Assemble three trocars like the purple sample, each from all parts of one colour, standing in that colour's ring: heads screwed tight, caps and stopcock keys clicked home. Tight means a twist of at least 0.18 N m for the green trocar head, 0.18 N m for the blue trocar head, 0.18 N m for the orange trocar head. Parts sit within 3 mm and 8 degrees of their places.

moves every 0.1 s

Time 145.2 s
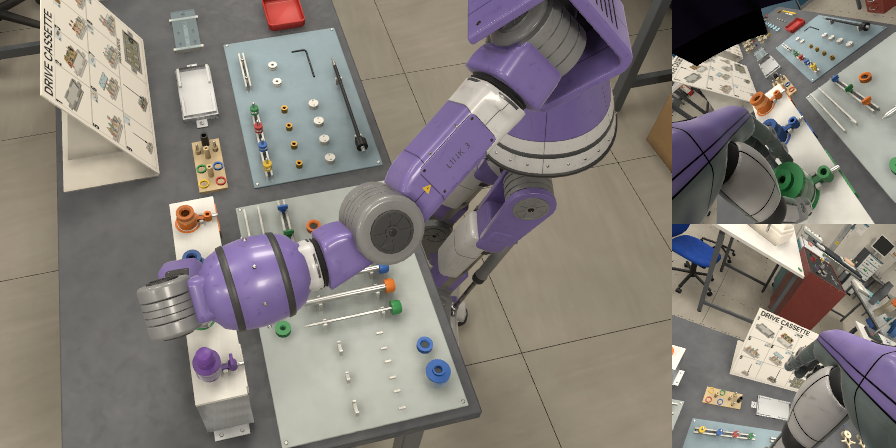C556 R486667487500600500401500511096t515488623i521606624m504606625r487607622e511630559 L448748380500600500521500402038t522479624i523426626m505428626r490457556e516693383

Lt498507500i500493499m500492499r500501503
Lt496505500i500495499m501492499r500502506
Lt495503500m501495500r500503506
Lt496501500i501500500m501499500r500501506
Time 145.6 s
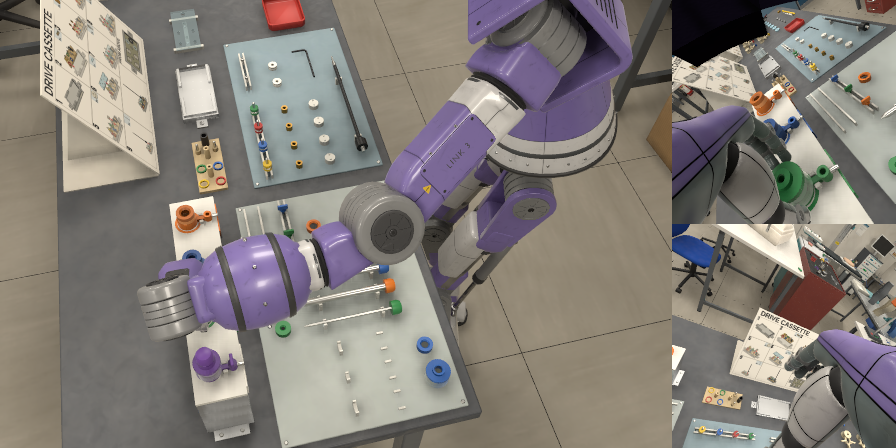C556 R486667487500600500401500511096t515488623i521606624m504606625r487607622e511630559 L448748380500600500521500402049t518485624i523421625m506420625r490460562e516693383

L502496502t497501500r500500504
L507484507r500500503
L517478514m500501500
L532483525500501500500r500500501
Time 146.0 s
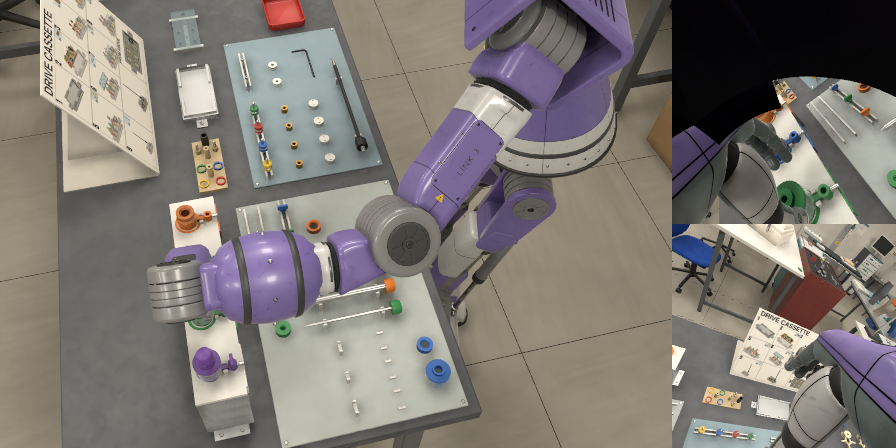C556 R486667487500600500401500511096t515488623i521606624m504606625r487607622e511629559 L453742384500600499521499402050t516485624i524421625m506421625r490460565e522696380

L544492534501503500500
L550501539501504500500
L553507542501505499500
L554515542501506499500
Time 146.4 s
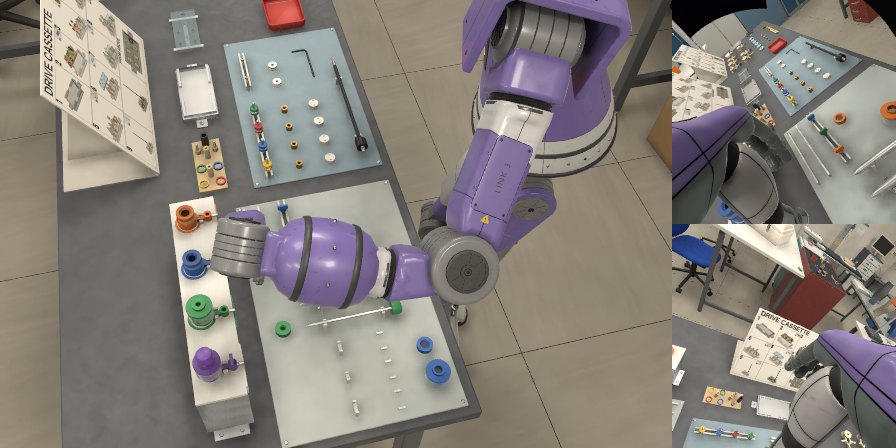C556 R486667487500600500401500511096t515488623i521606624m504606625r487607622e511630559 L473742400499600499515499401049t516485624i524421625m506421625r490460566e542706375

L554520541501507499500e546520503
L553523539501507499500e544518507
L553525539501507499500e543516509
L551525538501507500500
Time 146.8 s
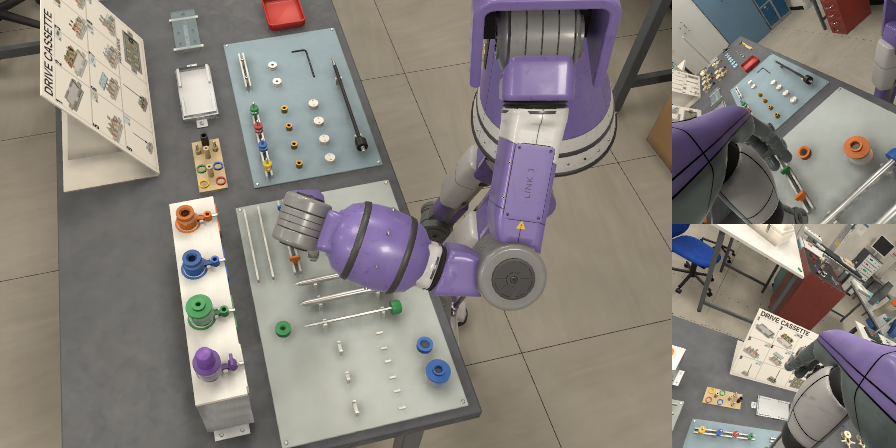C556 R486667487500600500401500511096t515488623i521606624m504606625r487607622e511629559 L494752417500600499505499400049t516485624i524421625m506421625r490460566e560713377

L552529538501506499500
L546535534501505500500
L537541528501504500500
L524541518
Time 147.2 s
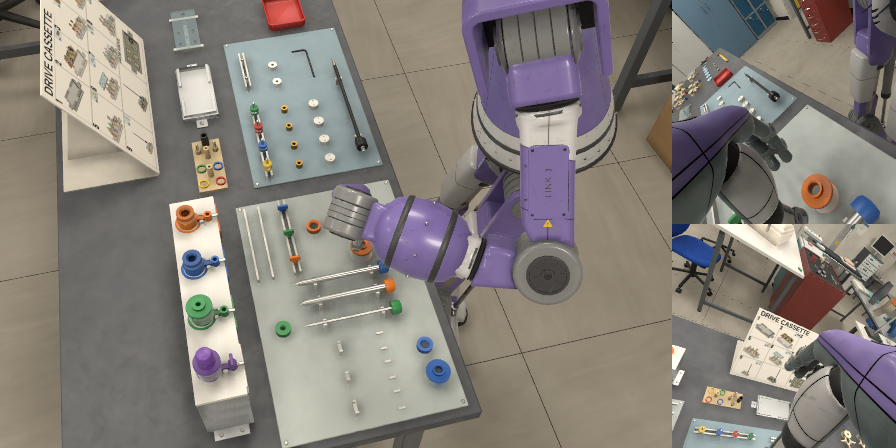C556 R486667487500600500401500511096t515488623i521606624m504606625r487607622e511629559 L512767430500600500498500400049t516485624i524421625m506421625r490460566e576717382

L510534507
L503521502
hold
hold
L500500499
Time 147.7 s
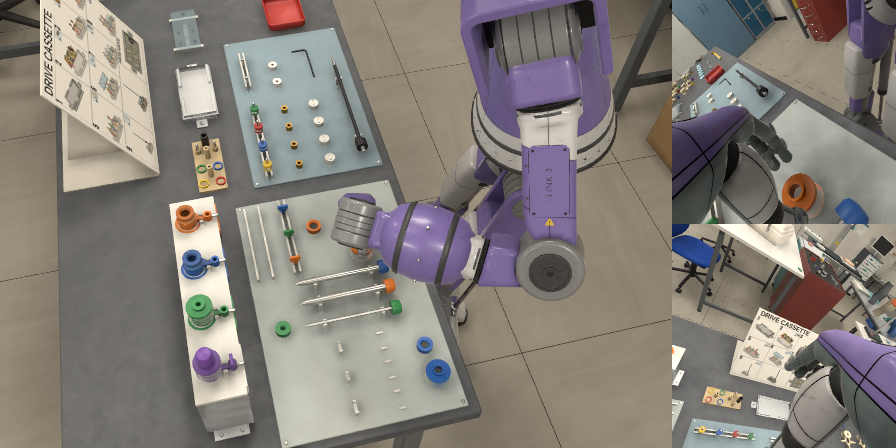C556 R486667487500600500401500511096t515488623i521606624m504606625r487607622e511629559 L513774431500600500498500400049t516485624i524421625m506421625r490460566e579719385

hold
hold
hold
L500506500
L500513500e500505506
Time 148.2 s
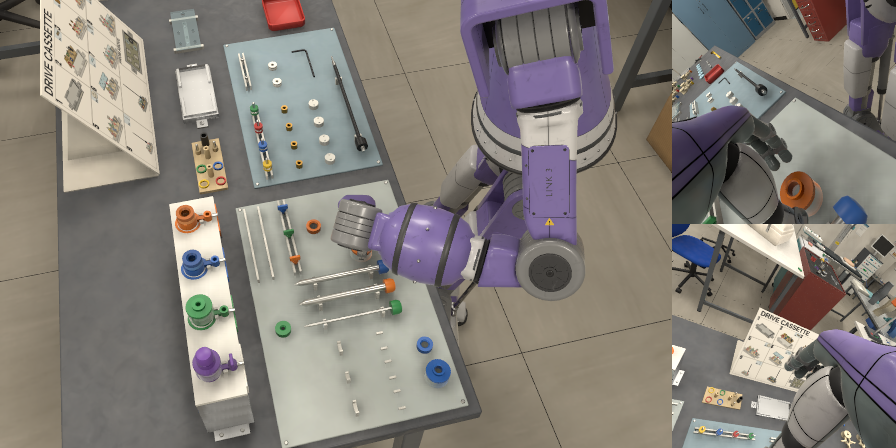C556 R486667487500600500401500511096t515488623i521606624m504606625r487607622e511629559 L513775431500600500498500400049t516485624i524421625m506421625r490460566e579719385

L500516500e500505507
L500514499499500500500e499504505
L500508499
hold
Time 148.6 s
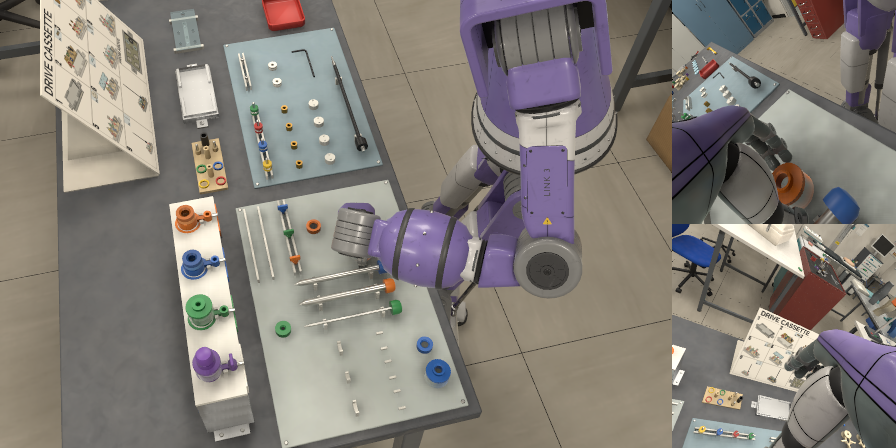C556 R486667487500600500401500511096t515488623i521606624m504606625r487607622e511630559 L514780430500600499498499400049t516485624i524421625m506421625r490460566e579721387

hold
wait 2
Lt499495500i500505500m500505500
hold
Lt500495500i500505500m500505500
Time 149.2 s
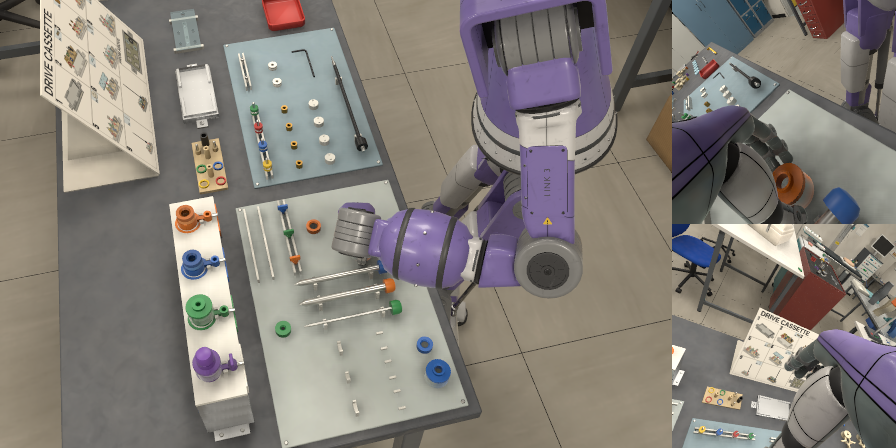C556 R486667487500600500401500511096t515488623i521606624m504606625r487607622e511630559 L513780430500600499498499400042t515482624i524425625m506425625r490460566e579721387

Lt500496500i500505500m500504500
Lt500496500i500505500m500504500
Lt500499500i500505500m500505500
Lt500495499i499502499m500501499
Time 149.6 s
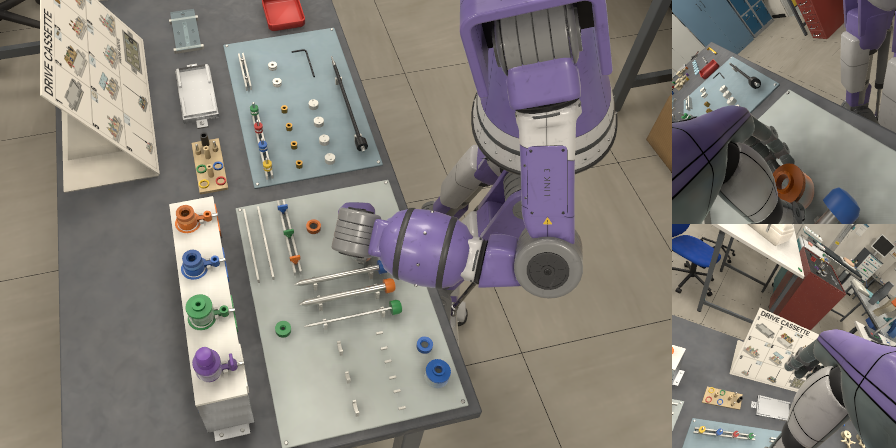C556 R486667487500600500401500511096t515488623i521606624m504606625r487607622e511630559 L514780430500600499498499400036t515480625i524429626m506429625r490460566e579721387

Lt501486497i499505499m500504498r500500498
Lt502478494i499508498m500507497r500500497
Lt502478495i499510498m500509498r500500497
L500495500t502479495i499512497m500511497r500500497
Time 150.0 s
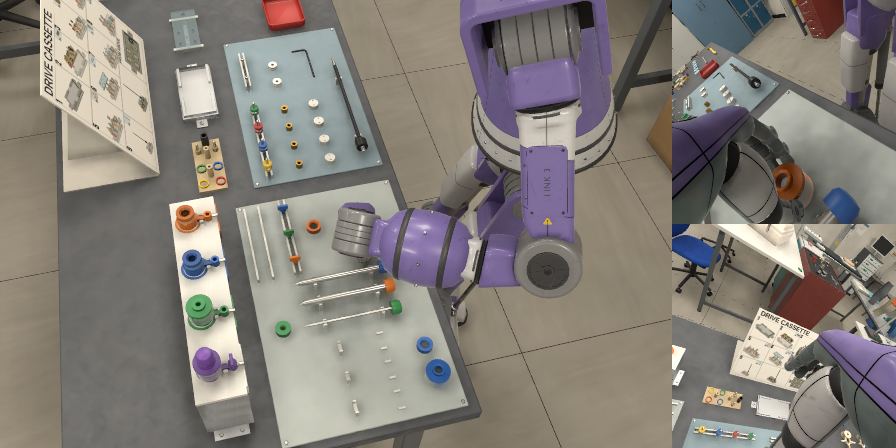C556 R486667487500600500401500511096t515488623i521606624m504606625r487607622e511630559 L514780430500600499498499400034t515477624i524429625m506428625r490460563e579721387

L499485500r500500497
L495471499500496500500r500500497
L489457498500489500500r500500497
L480453496500478500500e502499500
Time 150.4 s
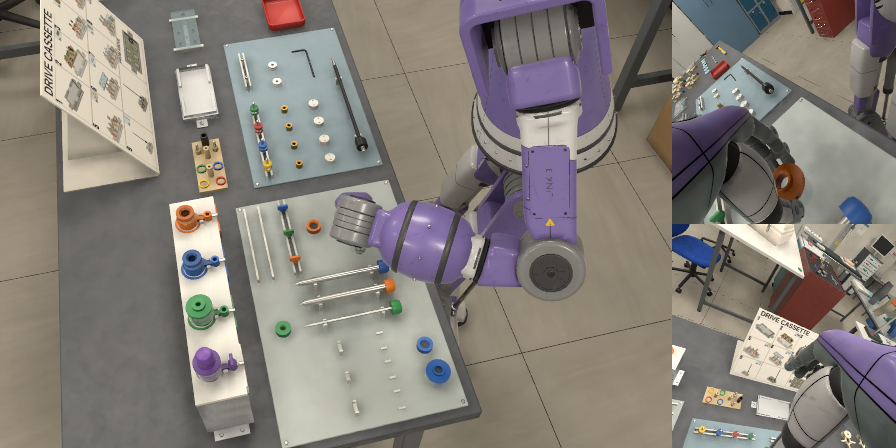C556 R486667487500600500401500511096t515488623i521606624m504606625r487607622e511630559 L511770430500600499505499400034t515478624i525429625m506429625r490460559e579719384

L472458495500465500500i498511498r500499498e504506510
L467469494501457500500e504512519
L465476493501454500500e501516524
L465480493500454500500r500499499e496518529
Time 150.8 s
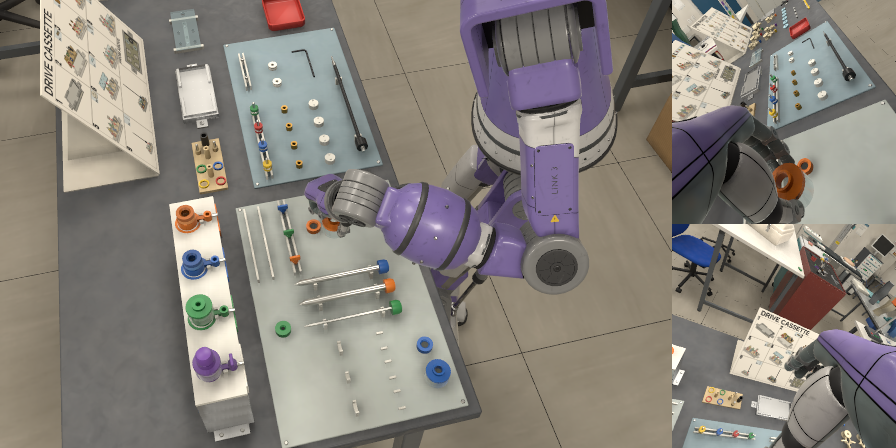C556 R486667487500600500401500511096t515488623i521606624m504606625r487607622e511630559 L499755427500600500557500418034t515478624i524429626m506429625r490459557e580723390

L466482494500454500500e491519534
L466482494499453501500e485520540
L467484494499454501500r500499499e479520543
L468485494499454500500e472516540
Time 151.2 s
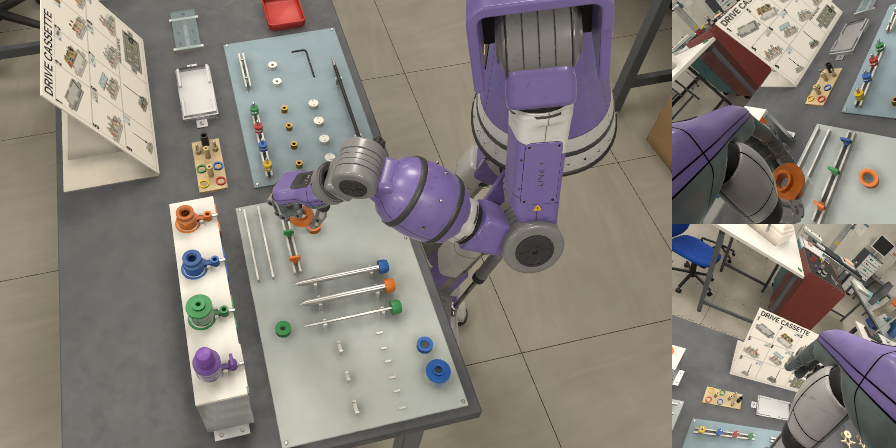C556 R486667487500600500401500511096t515488623i521606624m504606625r487607622e511629559 L486748425500600500595500469034t515478624i524429626m506429625r490458556e574730405

L467484495500453500500e464510530
L467484496499454500500e457503517
L467486496499454500500e451499511
L464487498499454500500e444494511
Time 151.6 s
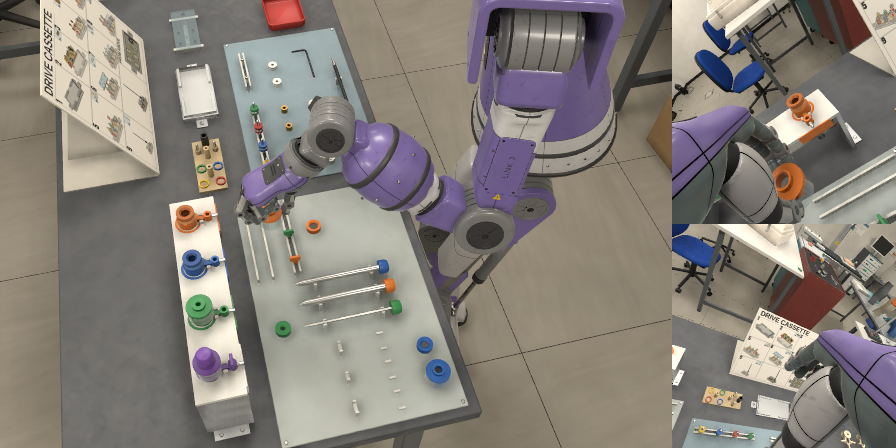C556 R486667487500600500401500511096t515488623i521606624m504606625r487607622e511629559 L472742422501600501594499533034t515478624i524429626m506429625r490457556e557733414

L461489500499453500500e439490520
L457491502499453500500e438486533
L455495505499453500500e439479543
L452497509499460500500e442472542
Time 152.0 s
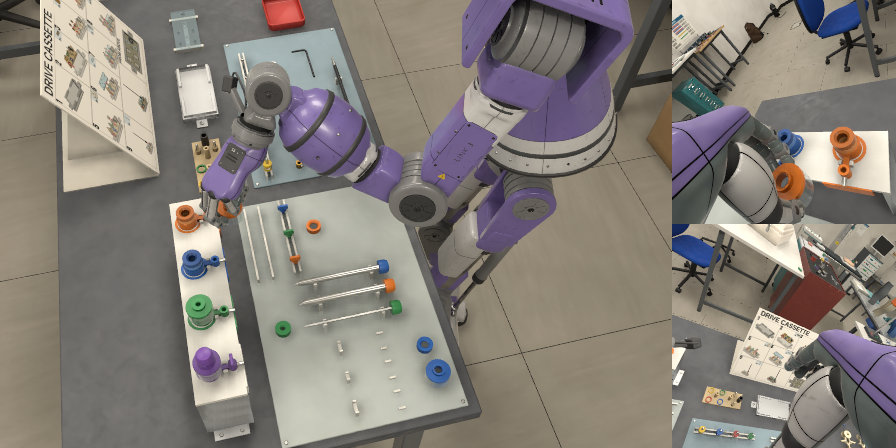C556 R486667487500600500401500511096t515488623i521606624m504606625r487607622e511630559 L455739423501600501553499585034t515478624i524429626m506429625r490457556e532727426

L450499511499471500500e447467534
L457505510499483500500
L471509506
L485509503500498501500
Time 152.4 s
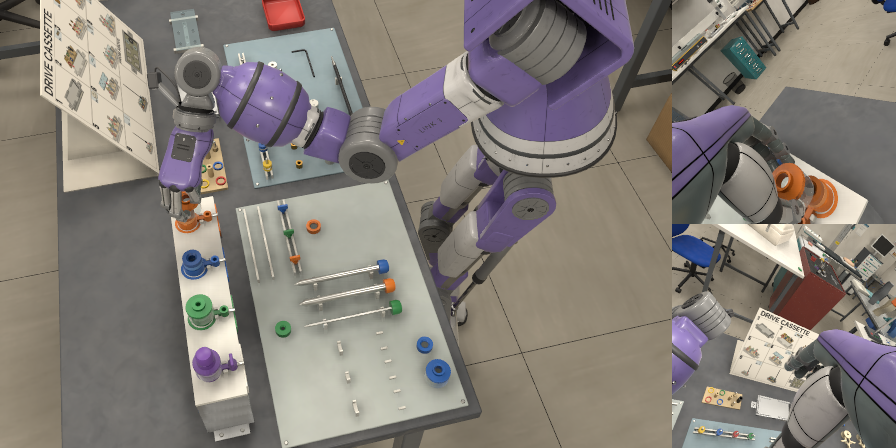C556 R486667487500600500401500511096t515488623i521606624m504606625r487607622e511629559 L438740426501600500526500597034t515478624i524429626m506429625r490457556e515716436

L494506501
hold
hold
hold
hold
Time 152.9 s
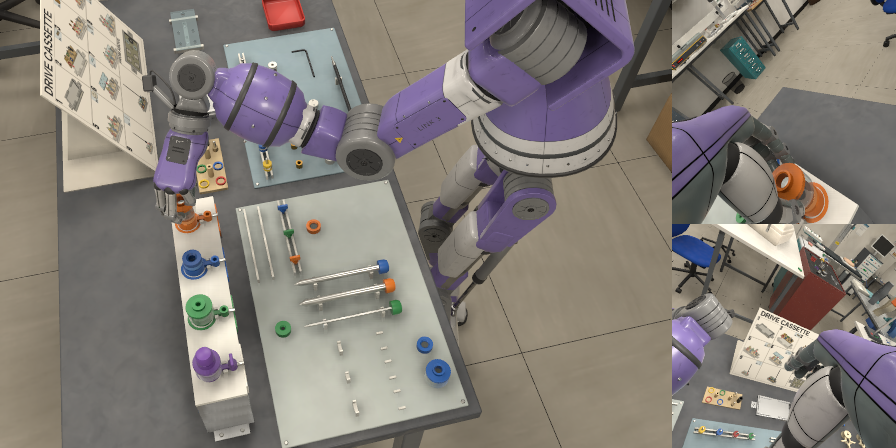C556 R486667487500600500401500511096t515488623i521606624m504606625r487607622e511629559 L437741427500600500526500597034t515478624i524429626m506429625r490457556e514715437

L501500501
L501500502
L501502502
L500505501
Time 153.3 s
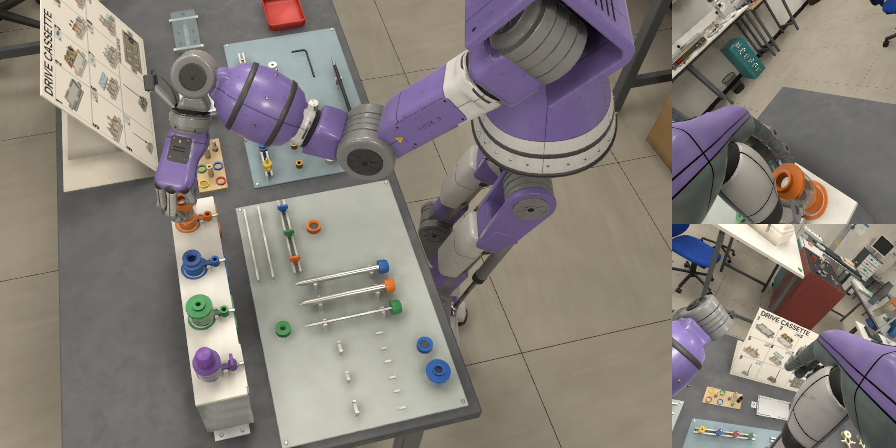C556 R486667487500600500401500511096t515488623i521606624m504606625r487607622e511629559 L437742427500600500526500597034t515478624i524429626m506429625r490457556e515715437

L500511500
L500515500
L500513500
L500507500
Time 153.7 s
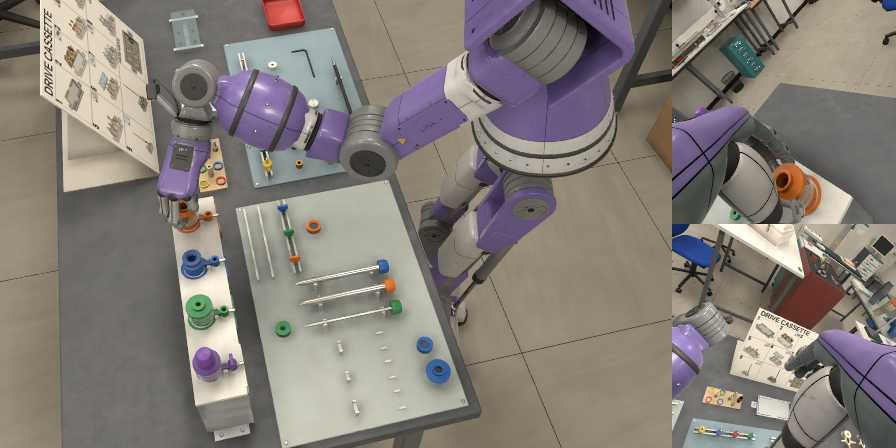C556 R486667487500600500401500511096t515488623i521606624m504606625r487607622e511630559 L437747427500600500526500597034t515478624i524429626m506429625r490457556e516716437

hold
hold
hold
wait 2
L500501500500522500500
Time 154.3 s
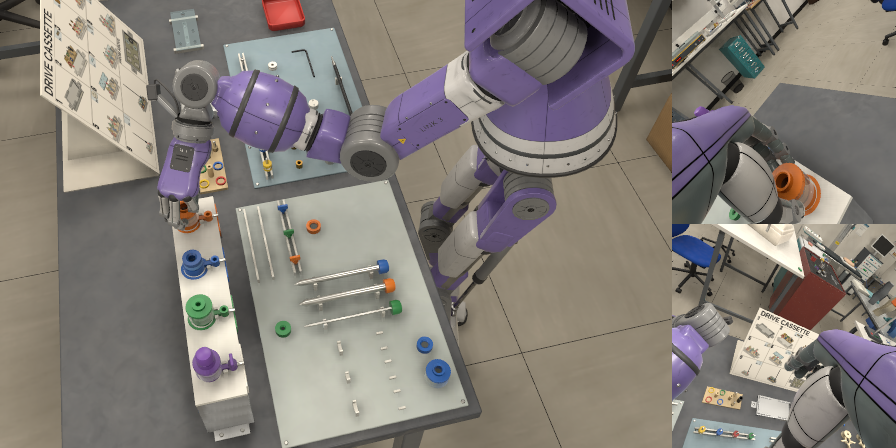C556 R486667487500600500401500511096t515488623i521606624m504606625r487607622e511629559 L437747427500600500526500597034t515478624i524429626m506429625r490457556e516716437

L500501499500543500500e524520467
L501501499500555500500e526517443
L501501499500555500500e522508437
L501502499500556500500
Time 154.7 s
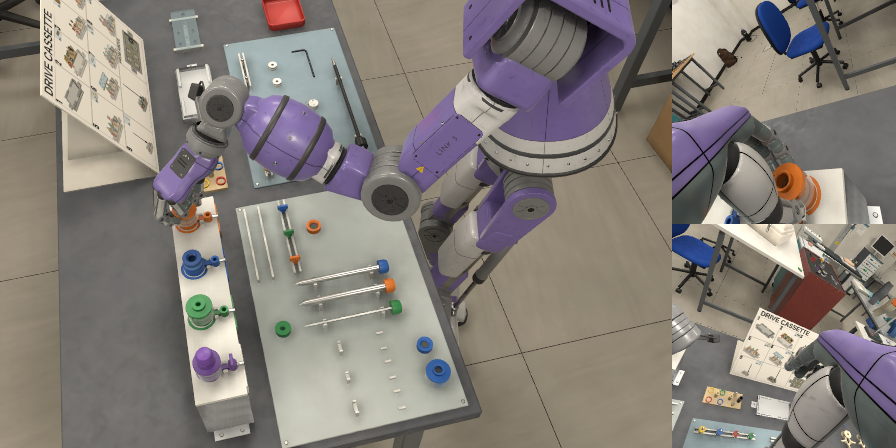C556 R486667487500600500401500511096t515488623i521606624m504606625r487607622e511629559 L437747427500600499580501560033t516478624i524429626m506430625r490457556e525722419

L501502499501555499500
L501501499501556499500
L501501499501556500500
L500501499501555500500
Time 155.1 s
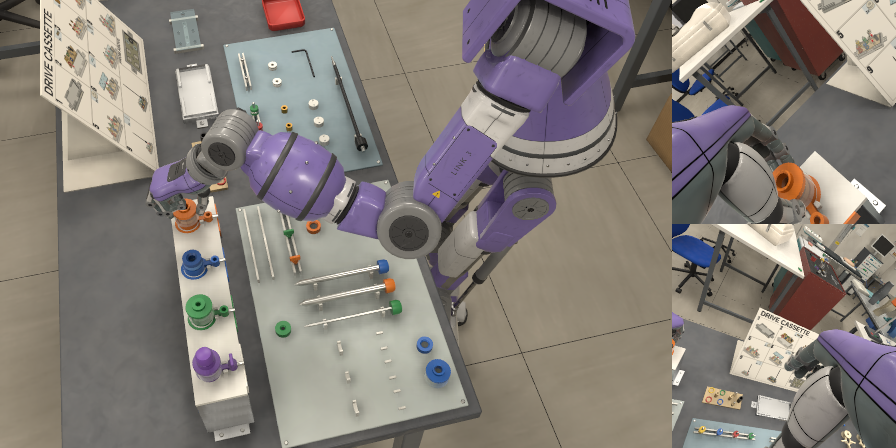C556 R486667487500600500401500511096t515488623i521606624m504606625r487607622e511629559 L437747427500600499599500487033t516478624i524429626m506430625r490457556e529718400

L500501499501555500500
L500501498501554500500
L499501498501555500500
L499501498500555499500
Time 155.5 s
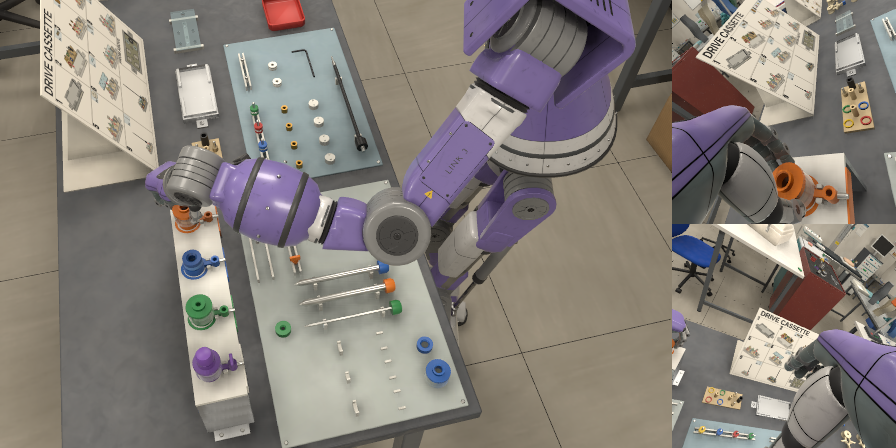C556 R486667487500600500401500511096t515488623i521606624m504606625r487607622e511629559 L437747427500600500562500422033t516478624i524429626m506430625r490457556e521708393

L499501499500554500500
L499501499500549500500
L499501499500544500500
L500501499500536499500t499479495
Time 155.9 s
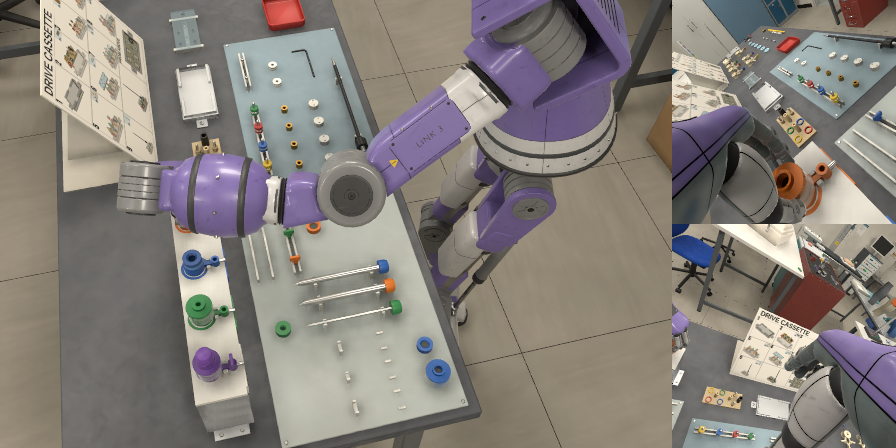C556 R486667487500600500401500511096t515488623i521606624m504606625r487607622e511629559 L437747427499600500497500400033t516478624i524429626m506430625r490457556e505695402

L500501499500521499500
L500501499499508500500
hold
hold
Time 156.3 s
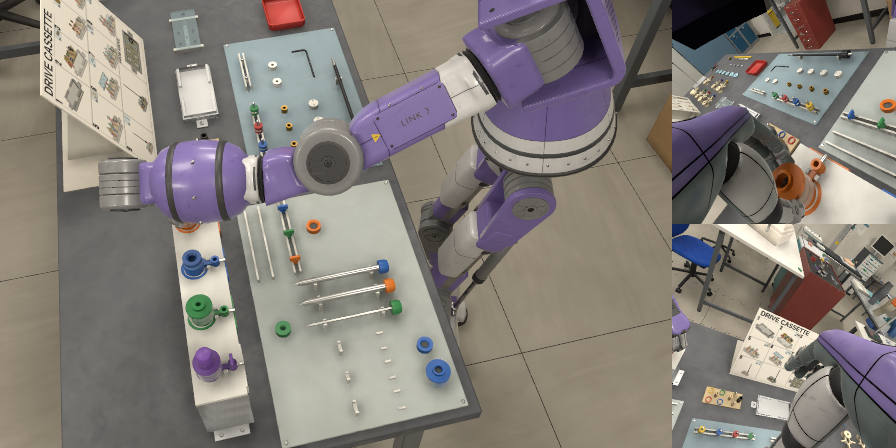C556 R486667487500600500401500511096t515488623i521606624m504606625r487607622e511629559 L437747427500600500479500402033t515478624i524429626m506429625r490457556e499689407

Lt500486497i499507498m500506498
L500501500t500497500i500502500m500502500
Lt500501500i500499500m500499500
Lt500501500i500499500m500499500
Lt500501500i500498500m500498500
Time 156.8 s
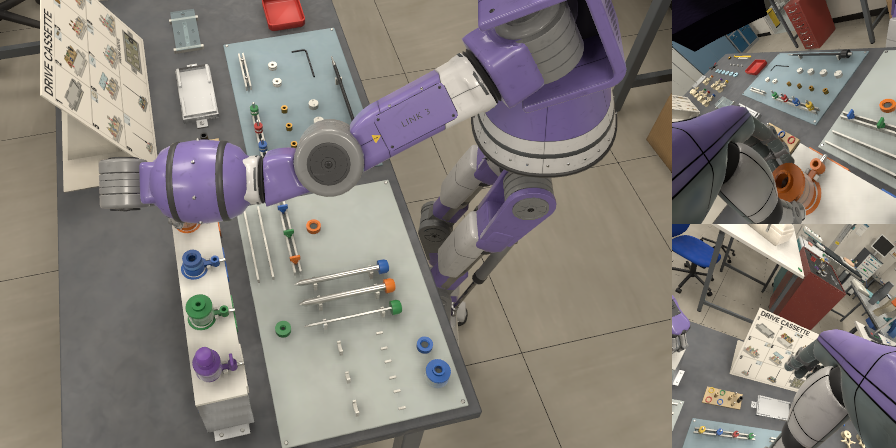C556 R486667487500600500401500511096t515488623i521606624m504606625r487607622e511629559 L437747427500600500479500402037t515480625i524428626m506428625r490457556e499689407

Lt500502500i500498500m500498500
Lt500507500i500493500m500493500r500501502
Lt500505500i500494500m500494500r500501505
Lm500497500r500501505
